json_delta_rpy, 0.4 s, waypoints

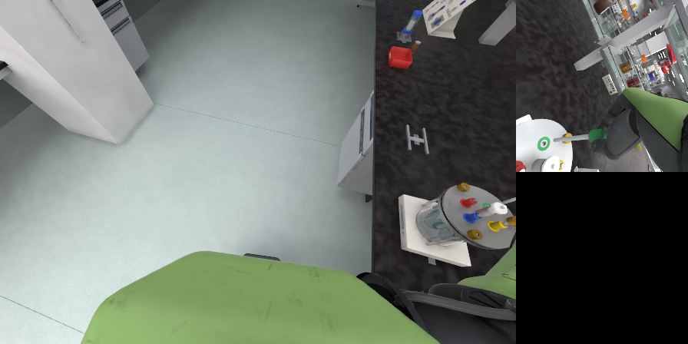R 401 -673 1191, -41 -9 -91, 18 -98 2, 7, tips 16 31 124, 16 59 126, 6 45 62, -10 43 56. Base. Camera 115 9 1589, 48 6 -87, 13 -99 0

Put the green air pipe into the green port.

{"arm": {"position": {"x": -2.1, "y": 0.9, "z": -98.2}, "rotation": {"roll": 1.1, "pitch": 0.2, "yaw": -2.8}, "grip": 0.00, "thumb": {"thumb_x": 1.0, "thumb_y": 17.0, "thumb_z": -6.0}, "index": {"index_x": 2.9, "index_y": -18.1, "index_z": -7.0}, "middle": {"middle_x": 0.0, "middle_y": 0.0, "middle_z": -0.1}, "ring": {"ring_x": 0.0, "ring_y": 0.1, "ring_z": 0.0}}}
